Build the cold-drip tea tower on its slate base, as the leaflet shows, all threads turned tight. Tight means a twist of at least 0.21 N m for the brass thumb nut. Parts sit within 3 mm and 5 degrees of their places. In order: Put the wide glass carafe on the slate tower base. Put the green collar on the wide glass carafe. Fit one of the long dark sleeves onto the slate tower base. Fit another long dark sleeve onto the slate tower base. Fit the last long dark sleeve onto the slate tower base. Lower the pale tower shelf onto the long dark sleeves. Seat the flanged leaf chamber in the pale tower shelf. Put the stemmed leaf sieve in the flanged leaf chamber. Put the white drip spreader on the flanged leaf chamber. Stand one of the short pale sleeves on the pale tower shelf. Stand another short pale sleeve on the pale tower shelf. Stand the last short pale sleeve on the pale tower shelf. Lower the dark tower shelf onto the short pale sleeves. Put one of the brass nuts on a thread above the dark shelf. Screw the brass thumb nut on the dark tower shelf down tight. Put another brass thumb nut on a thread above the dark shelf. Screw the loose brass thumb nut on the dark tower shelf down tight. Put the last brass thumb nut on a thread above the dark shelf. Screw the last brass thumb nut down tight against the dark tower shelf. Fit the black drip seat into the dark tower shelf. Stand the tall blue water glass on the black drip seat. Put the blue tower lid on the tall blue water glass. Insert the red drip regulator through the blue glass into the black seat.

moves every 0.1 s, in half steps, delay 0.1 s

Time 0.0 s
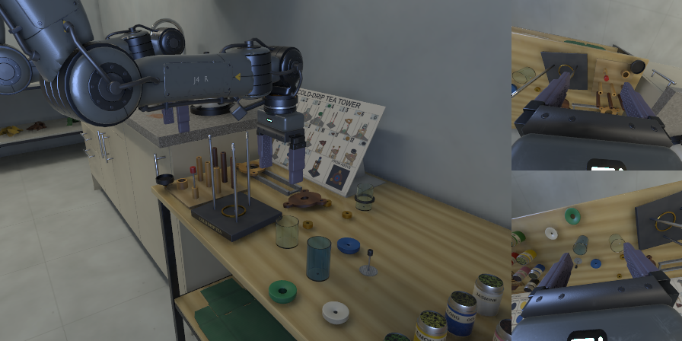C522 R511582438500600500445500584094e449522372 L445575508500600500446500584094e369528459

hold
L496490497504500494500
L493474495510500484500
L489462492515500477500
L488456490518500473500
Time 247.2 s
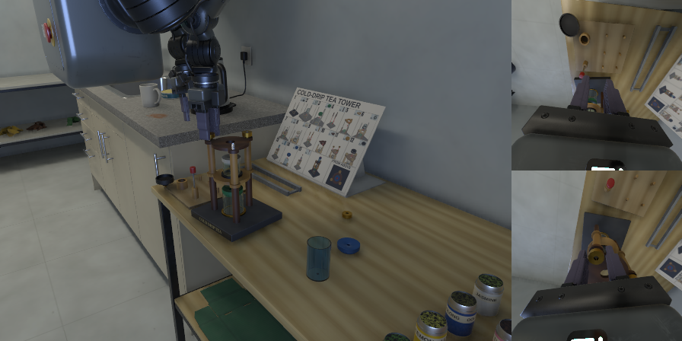C522 R468580500500600500539500592034e512457471 L450581548508598485588500547029e391486601

R500498500500390500500e492492502
R500500500500390500500
R501500502500392500500
R502500499500394500500
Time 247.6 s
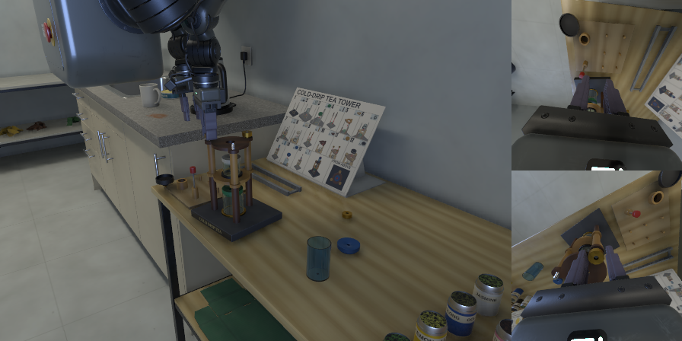C522 R468580500500600500458500591034e509455471 L450581548508598485588500547029e391486601

R500500500500406500500
R500500500500424500489
R500500500500456500500
R500500500500484500500
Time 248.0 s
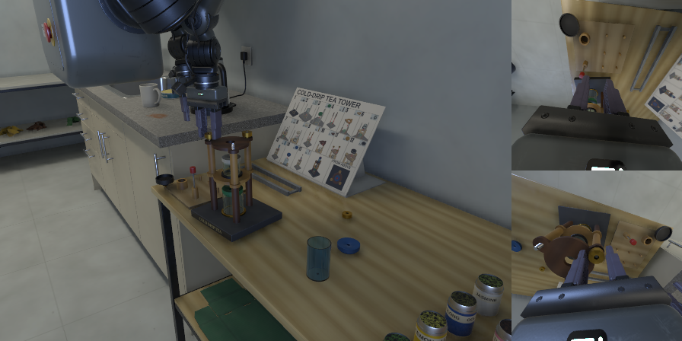C522 R468580500500600500412500547034e505451472 L450581548508598485588500547029e391486601

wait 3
R500500500500500500495
hold
hold
R500500500500546500500
R500500500500592500500
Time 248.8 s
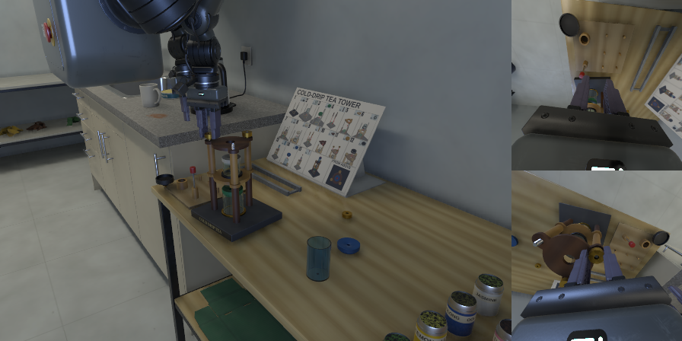C522 R468580500500600500413500549027e506452472 L450581548508598485588500547029e391486601

R500500500500608500500
R498500501500610500500e522520496
R498500501500610500500
R498500501500610500500
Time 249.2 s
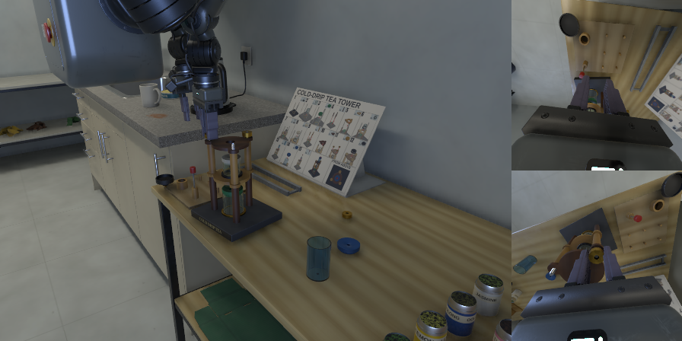C522 R468580500501600500476500597027e511457471 L451581548508598485588500547029e391486601

R498500501501610502500
R499500503501610502500e520520495
R499498503500610500500
R499498503500610500500
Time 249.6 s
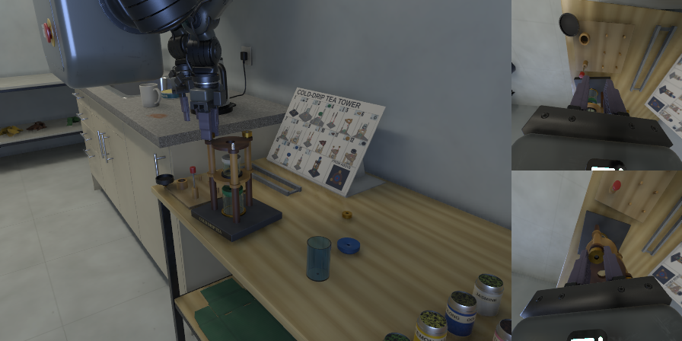C522 R468580500500600500556500583027e516462470 L450581548508598485588500547029e391486601

R499498503502610499500
R499498503502610499500
R500498504500610500500e515520495
R500498504500610500500
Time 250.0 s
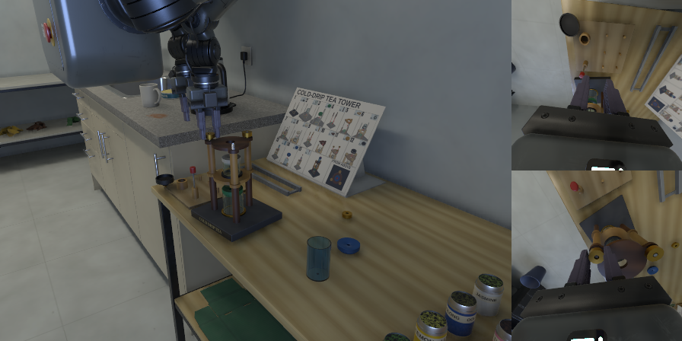C522 R468580499500600499599500514027e520467469 L450581548508598485588500547029e391486601

R500498504502610499500
R500498504502610499500
R502498504502608499500e512520497
R502498504502610499500
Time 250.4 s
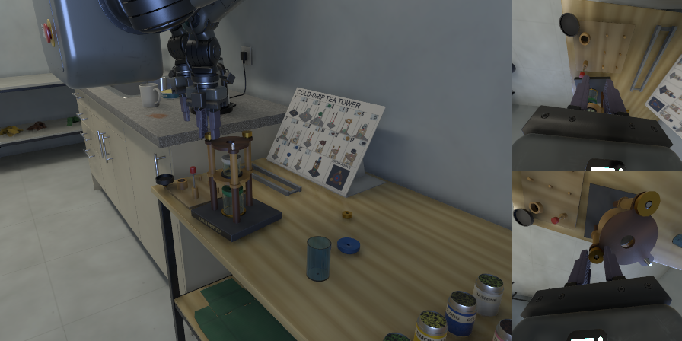C522 R468580500500600499577500436027e523473468 L450581548508598485588500547029e391486601

R502498504500610500500
R502498504500610500500e509520496
R502498504502610499500
R502498504502610499500
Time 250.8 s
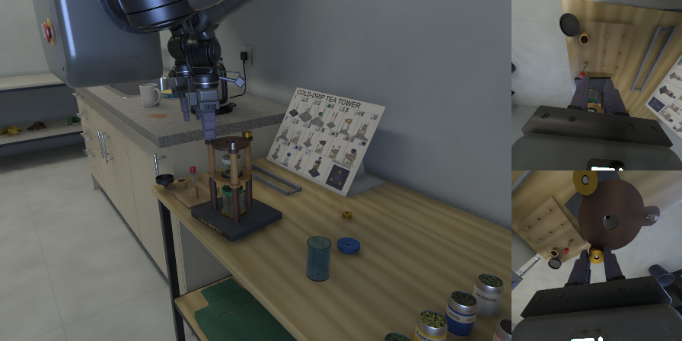C522 R468580500500600500514500401027e525477468 L450581548508598485588500547029e391486601

R501498502500610500500
R501498502500610500500e505516497
R501498502500610500500e496490502
R501498502500606500500e496486502
